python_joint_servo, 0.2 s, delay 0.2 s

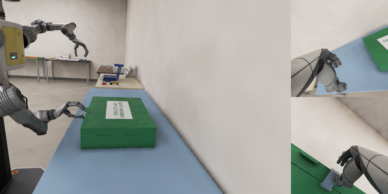R joints 33 38 -101 90 -73 -98 130, 522 -137 141, 94 1 -35, 35 1 94, 45, tips 14 21 134, 25 81 136, 6 82 135, -11 82 131. L joints 112 121 -103 128 -101 68 -128, 430 447 463, 0 -1 -100, -94 -34 0, 59, tips 12 -13 134, 25 -88 135, 7 -89 135, -11 -89 131. Torso joints 874. Base. Camera 709 -1222 557, 19 95 -26, 98 -18 8
right.servo_j([0.575, 0.658, -1.754, 1.564, -1.266, -1.715, 2.261])
right.gripper.move(0.045)
right.move_thumb(0.014, 0.021, 0.134)
right.move_index(0.025, 0.081, 0.136)
right.move_middle(0.006, 0.082, 0.135)
right.move_ring(-0.011, 0.082, 0.131)
left.servo_j([1.959, 2.109, -1.790, 2.243, -1.768, 1.182, -2.229])
left.gripper.move(0.059)
left.move_thumb(0.012, -0.013, 0.134)
left.move_index(0.025, -0.088, 0.135)
left.move_middle(0.007, -0.089, 0.135)
left.move_ring(-0.011, -0.089, 0.131)
torso.move(0.874)
base.move(0.000, 0.000, 0.000)

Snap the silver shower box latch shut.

right.servo_j([0.589, 0.667, -1.742, 1.575, -1.256, -1.699, 2.256])
right.gripper.move(0.044)
right.move_thumb(0.014, 0.022, 0.133)
left.move_thumb(0.013, -0.014, 0.134)
